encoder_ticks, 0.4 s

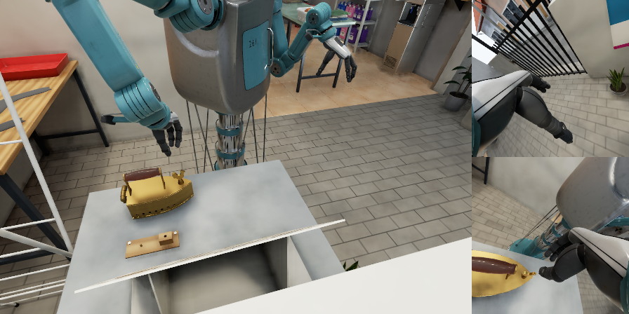R joints 24 125 -82 125 -39 51 34, 72 -437 204, 0 0 -100, -32 95 0, 24, tips 15 27 124, 21 66 125, 4 67 125. L joints 13 9 -16 143 0 -115 19, 368 180 241, 0 0 -100, -100 0 0, 96, tips 15 12 123, 21 -106 124, 4 -106 125. Torso joints 422. Base. Camera 490 -814 618, -37 66 -65, 87 49 -1
2325,3473,1114,3475,1599,2634,2439,24,15,27,124,21,66,125,4,67,125,2195,2148,1863,3677,2050,742,2259,96,15,12,123,21,-106,124,4,-106,125,422,0,0,2048

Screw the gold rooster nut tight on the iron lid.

2327,3480,1116,3476,1604,2641,2436,24,15,27,124,21,66,125,4,67,125,2195,2148,1863,3677,2051,742,2259,96,15,12,123,21,-106,124,4,-106,125,422,0,0,2048
